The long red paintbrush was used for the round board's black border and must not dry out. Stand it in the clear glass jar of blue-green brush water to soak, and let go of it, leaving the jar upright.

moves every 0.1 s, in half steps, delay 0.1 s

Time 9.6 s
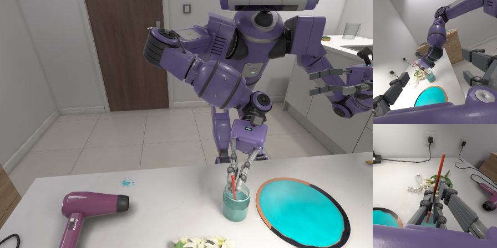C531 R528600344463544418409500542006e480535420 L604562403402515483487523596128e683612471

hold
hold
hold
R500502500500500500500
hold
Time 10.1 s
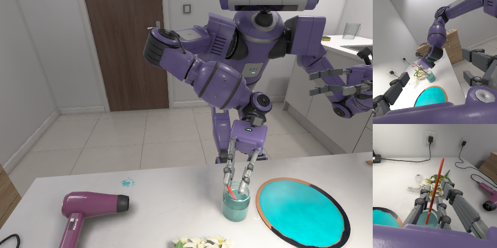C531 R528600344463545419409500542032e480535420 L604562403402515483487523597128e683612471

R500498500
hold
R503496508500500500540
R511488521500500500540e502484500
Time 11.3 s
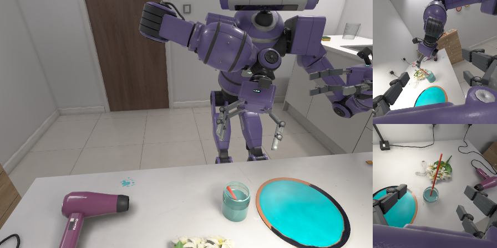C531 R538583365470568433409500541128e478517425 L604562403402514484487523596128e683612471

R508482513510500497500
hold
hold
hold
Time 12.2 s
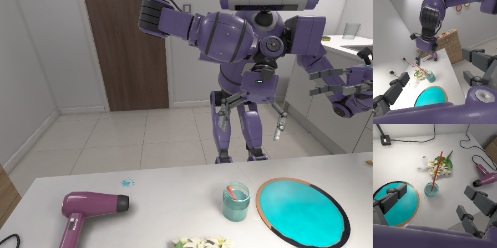C531 R539580368471573438409500542128e477514426 L604562403402515484487523596128e683612471

hold
hold
hold
hold
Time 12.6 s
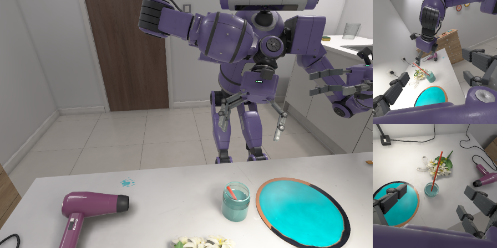C531 R539580368471573438409500542128e477514426 L604562403402515483487523596128e683612471

hold
hold
hold
hold
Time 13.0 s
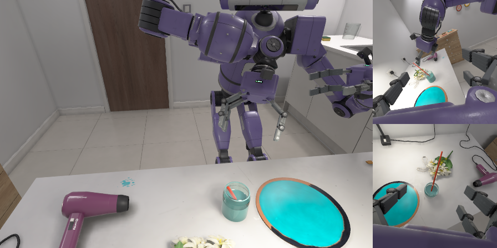C531 R539580368471573438409500542128e477514426 L604562403402515483487523596128e683612471

done
